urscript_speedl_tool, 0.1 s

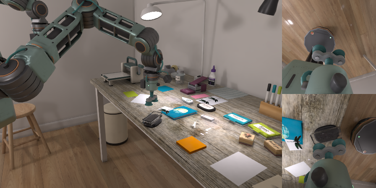R 44 332 823, 1 100 1, -54 1 -84, 40. L -434 151 940, 0 100 0, 96 0 -29, 40. Camera 1172, 0 34 94, 100 0 0

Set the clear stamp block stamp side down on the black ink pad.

speedl(in_tool([-0.001, 0.001, -0.037, 0.00, 0.00, 0.00]), a=5) # right
rq_move(0) # right
speedl(in_tool([0.000, 0.000, 0.000, 0.00, 0.00, 0.00]), a=5) # left
rq_move(0) # left
